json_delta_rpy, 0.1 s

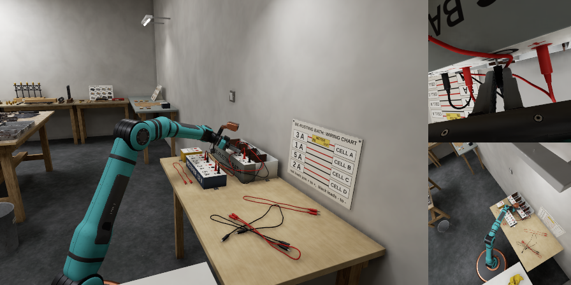R 977 269 138, 72 -53 -44, 59 81 0, 11. Camera 77 -890 619, 51 81 -28, 85 -53 1

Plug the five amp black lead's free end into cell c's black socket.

{"arm": {"position": {"x": 0.3, "y": 0.0, "z": -4.2}, "grip": 0.00}}
